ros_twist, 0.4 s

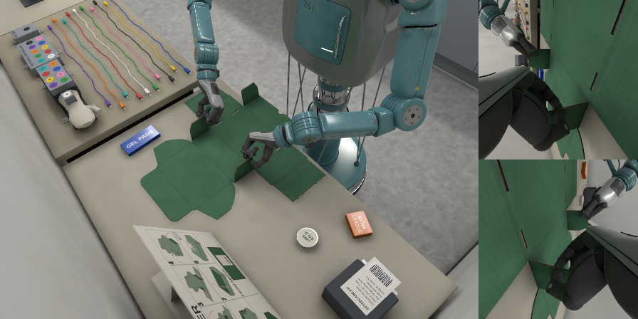R 543 -105 843, 69 1 -73, -1 100 1, 0, tips 17 36 106, 19 51 107, 6 45 63. L 545 115 844, 69 -1 -73, 0 100 -1, 0, tips 16 -36 106, 19 -50 107, 6 -45 63. Base. Camera 907 596 1700, -34 -48 -81, -75 65 -8

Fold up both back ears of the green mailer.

right_twist: {linear: {x: -0.046, y: -0.003, z: -0.044}, angular: {x: -0.02, y: -0.23, z: -0.01}}
right_gripper: {position: 0.000}
right_thumb: {thumb_x: 0.000, thumb_y: 0.000, thumb_z: 0.000}
right_index: {index_x: 0.000, index_y: 0.000, index_z: 0.000}
right_middle: {middle_x: 0.000, middle_y: 0.000, middle_z: 0.000}
left_twist: {linear: {x: -0.047, y: 0.000, z: -0.043}, angular: {x: 0.01, y: -0.24, z: 0.00}}
left_gripper: {position: 0.000}
left_thumb: {thumb_x: 0.000, thumb_y: 0.000, thumb_z: 0.000}
left_index: {index_x: 0.000, index_y: 0.000, index_z: 0.000}
left_middle: {middle_x: 0.000, middle_y: 0.000, middle_z: 0.000}
cmd_vel: {linear: {x: 0.000, y: 0.000}, angular: {z: 0.000}}
